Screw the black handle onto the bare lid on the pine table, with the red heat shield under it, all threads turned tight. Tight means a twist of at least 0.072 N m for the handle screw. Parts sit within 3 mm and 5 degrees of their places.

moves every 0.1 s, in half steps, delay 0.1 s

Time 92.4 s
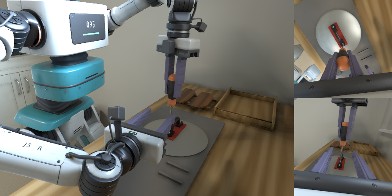C523 R511559373544504590590500456060e411532318 L522553395500600499566499425029e509474469

L500510500
hold
hold
L502508500500548500500
L502508500500598500500e512520503
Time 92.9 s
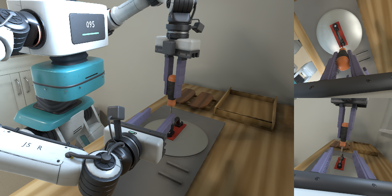C523 R511559373544504590590500456060e411532318 L522553395500600499564499423029e510475469

L502508500500614500500e512522503
L500508498500616500500e512524501
L500508498500616500500e512524501
L500508500500616502500e510522501
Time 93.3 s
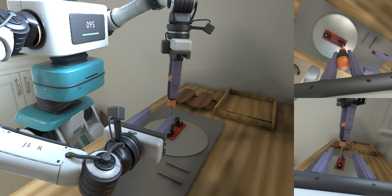C523 R511559373544504590590500456060e410532318 L522553395499600500485500401029e512479469

L500508500498616502500e510520501
L500508500500616502500e508520500
L498508500500616502500e508522498
L498508500500616502500e508522500
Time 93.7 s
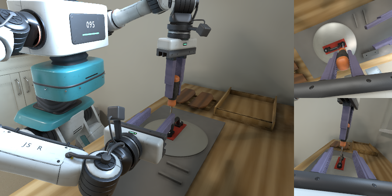C523 R511559373544504590590500456060e411532318 L522553395499600501415499448029e513483469

L498508500500616502500e506518500
L498508500500616502500
L498508500500616502500
L498508502500616502500e506516502
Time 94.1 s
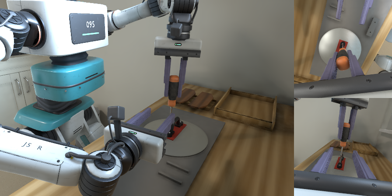C523 R511559373544504590590500456060e411532318 L522553395500600501405500531029e514486469

L498508502500616502500e506514502
L498508502500616502500e506514502
L500508502502616502500e504514502
L500508502502618500500e506516502
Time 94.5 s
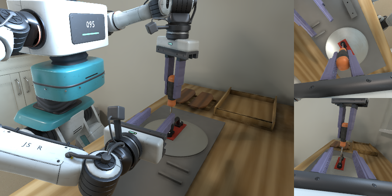C523 R511559373544504590590500456060e411532318 L522554395501600501462500593029e515488469

L500508502502616500500e506516504
L500508502500616502500e506514504
L502508502500616502500e506514506
L502506502502606500500e504512504
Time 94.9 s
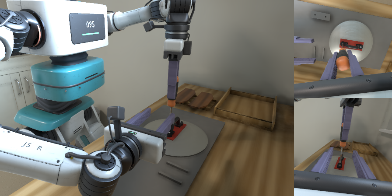C523 R511559373544504590590500456060e411532318 L522554395502600500547499588029e516490470

L500502502502560500500
L500496502500504500500
L500494502500448500500
L500496500502408500500e494490494
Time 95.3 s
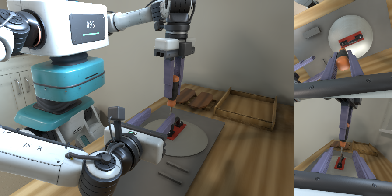C523 R511559373544504590590500456060e410532318 L522553395502600499569499573029e517491470

L500500498500392500500
L500500500500390500500e496490496
L500498500500388500500
L500498500500388500500e494486494
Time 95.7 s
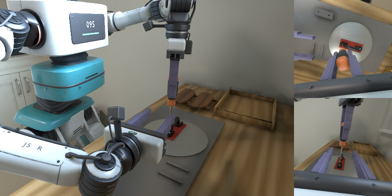C523 R511559373544504590590500456060e411532318 L522553395501600501494499600029e515489469

L500500500500388500500
L500500500500388500500
L500500500500388500500e496490496
L500500500500388500500
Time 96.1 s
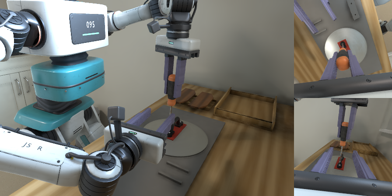C523 R511559373544504590590500456060e411532318 L522553395500600501421499561029e515486469

L500498500500388500500e496488498
L500498500500390502500e494484500
L500500500500390500500
L502500500500388500500e494482502
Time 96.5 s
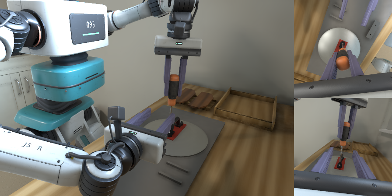C523 R511559373544504590590500456060e410532318 L522553395499600501402499480029e514483469

L500500500500388500500
L500500498500388500500
L500500500500388500500e494484502
L500498500500388500500
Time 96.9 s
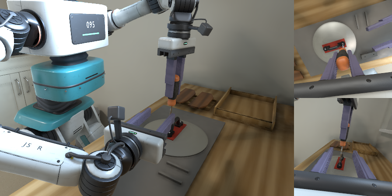C523 R511559373544504590590500456060e410532318 L522553395499600500451499413029e512480469

L500498500500388500500e490478501
L500500500500388500500
L500500502500388500500e488478501
L500502502500396500500
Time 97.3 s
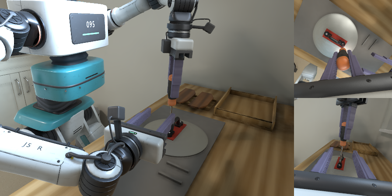C523 R511559373544504590590500456060e411532318 L522553395499600499534499406029e510475469

L500504500500436500500
L500510500
L500508500
L500508500
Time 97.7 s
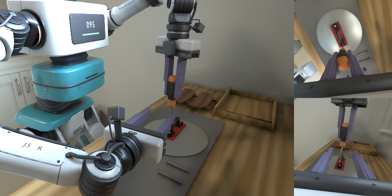C523 R511559373544504590590500456060e411532318 L522554395500600499567499426029e509474469

L500508500500500500500
hold
hold
L500508500500550500500e506508504
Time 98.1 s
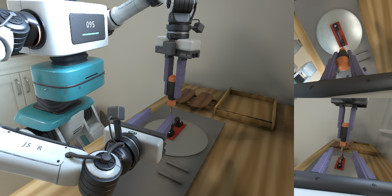C523 R511559373544504590590500456060e411532318 L522554395500600499568499427029e509474469

L500508500500598500500e510516503
L502508500500614500500e514524503
L502508500500616502500e514526503
L500508500500616502500e512524501
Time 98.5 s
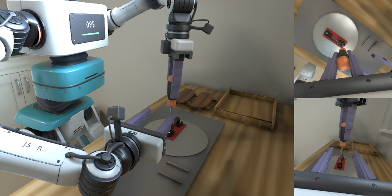C523 R511559373544504590590500456060e411532318 L522554395499600499495499400029e511478469

L500508500498616500500e512522501
L500508500500616500500e510524501
L500508498500616502500e508524498
L498508498500616502500e506520498
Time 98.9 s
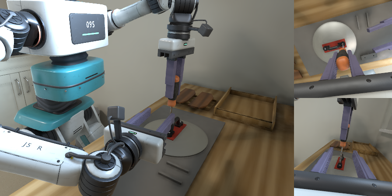C523 R511559373544504590590500456060e411532318 L522554395499600500421499439029e513482469

L498508500500616500500e506518500
L498508500500616500500e506516500
L498508500500616502500e506518500
L500508500500616502500e506518500
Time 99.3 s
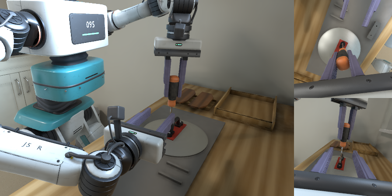C523 R511559373544504590590500456060e410532318 L522554395500600501402500521029e514485469

L500508502500616502500e508518502
L498508502500616502500e508518502
L498508502500616502500e506514502
L500508502502616500500e504512502
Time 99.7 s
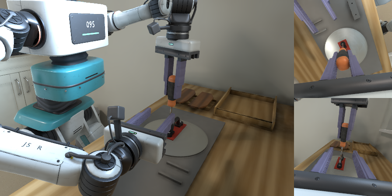C523 R511559373544504590590500456060e411532318 L522554395501600501453500588029e515487469

L500508502502618500500e506516502
L500508502502616502500e506518504
L502508502500616502500e506514504
L500508502500616500500e506512506
